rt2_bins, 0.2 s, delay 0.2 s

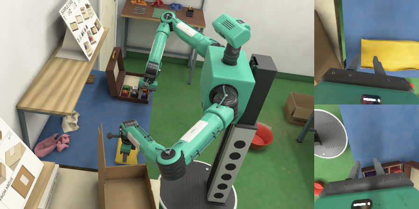R 454 -176 881, 11 8 -99, 99 1 12, 41. L 500 272 820, 2 -3 -100, -8 -100 3, 41. Base. Camera 417 1350 2007, -3 -79 -61, -99 -6 13

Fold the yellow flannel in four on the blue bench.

0 128 126 128 129 130 128 160 129 128 127 128 129 131 160 128 128 128
